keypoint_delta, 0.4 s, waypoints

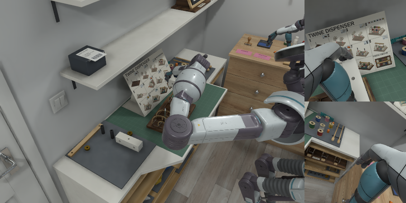R 857 744 1510, 0 100 0, -69 0 72, 119, tips 21 -14 152, 30 130 154, 6 130 155. L 171 837 1228, 10 96 28, 89 3 -45, 119, tips 22 26 145, 30 -140 147, 6 -140 149. Base. Camera 1034, 0 63 78, 100 1 0

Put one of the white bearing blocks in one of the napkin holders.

R500500500t500500500 L501497498499501501499501501t498496501i500515505m500506501 B500500500
